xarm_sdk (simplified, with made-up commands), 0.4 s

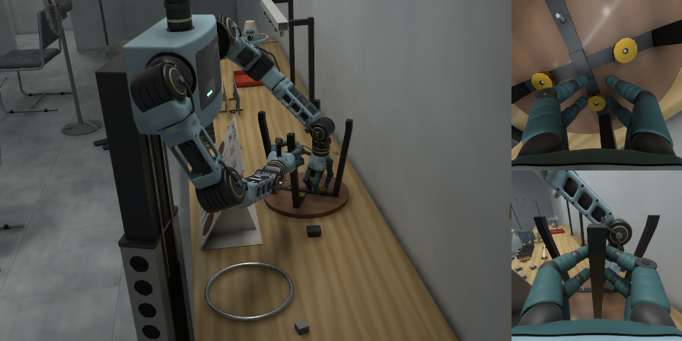R 272 281 251, 16 99 0, 99 -16 0, 15, tips 19 -15 130, 19 16 130, -19 16 130, -19 -15 130. L 338 426 44, -8 5 -100, 50 86 0, 22, tips 19 19 131, 19 -19 131, -19 -21 132, -19 21 131. Base. Camera 531 -1342 1025, -20 87 -46, 98 20 -5
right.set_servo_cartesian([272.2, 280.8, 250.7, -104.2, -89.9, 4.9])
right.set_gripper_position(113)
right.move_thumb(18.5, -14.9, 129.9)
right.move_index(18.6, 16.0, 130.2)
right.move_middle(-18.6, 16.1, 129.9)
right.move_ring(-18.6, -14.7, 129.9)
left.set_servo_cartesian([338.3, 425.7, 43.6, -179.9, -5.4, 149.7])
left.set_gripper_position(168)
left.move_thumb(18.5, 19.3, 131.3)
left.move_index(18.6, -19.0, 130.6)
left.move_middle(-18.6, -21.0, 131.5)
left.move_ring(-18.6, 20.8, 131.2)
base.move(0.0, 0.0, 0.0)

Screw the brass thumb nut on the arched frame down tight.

right.set_servo_cartesian([271.6, 280.4, 250.7, -111.4, -90.0, 12.1])
right.set_gripper_position(1)
right.move_thumb(18.5, -7.7, 127.6)
right.move_index(18.6, -0.8, 123.3)
right.move_middle(-18.6, -0.6, 122.9)
right.move_ring(-18.6, 0.9, 123.0)
left.set_servo_cartesian([338.3, 406.6, 43.6, -179.8, -5.4, 213.3])
left.set_gripper_position(115)
left.move_thumb(18.5, 14.6, 131.2)
left.move_index(18.6, -15.6, 130.7)
left.move_middle(-18.6, -19.6, 131.1)
left.move_ring(-18.6, 17.8, 130.9)
base.move(0.0, 0.1, 0.0)
